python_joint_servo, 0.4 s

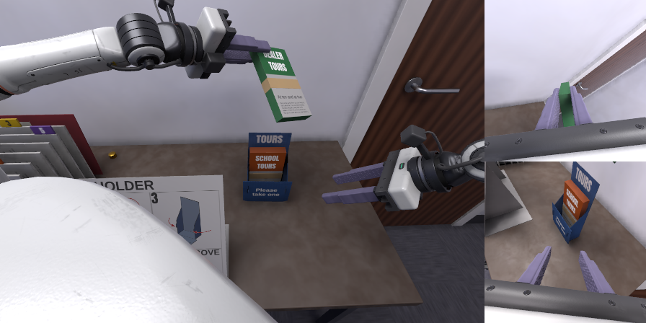R joints 66 15 -66 73 -88 68 -46, 521 92 928, -4 67 -74, 100 7 0, 60. L joints 85 93 -78 123 -126 27 96, 565 361 1164, 94 -22 -25, 7 -61 79, 22. Torso joints 370. Base. Head 40 45. Camera 132 52 1342, 54 45 -71, 64 -77 0
right.servo_j([1.158, 0.258, -1.146, 1.277, -1.534, 1.191, -0.811])
right.gripper.move(0.060)
left.servo_j([1.487, 1.620, -1.364, 2.150, -2.202, 0.469, 1.684])
left.gripper.move(0.022)
torso.move(0.370)
base.move(0.000, 0.000, 0.000)
head.move(0.697, 0.786)

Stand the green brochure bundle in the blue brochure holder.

right.servo_j([1.158, 0.259, -1.145, 1.278, -1.534, 1.190, -0.811])
left.servo_j([1.420, 1.595, -1.398, 2.183, -2.378, 0.066, 1.484])
left.gripper.move(0.000)
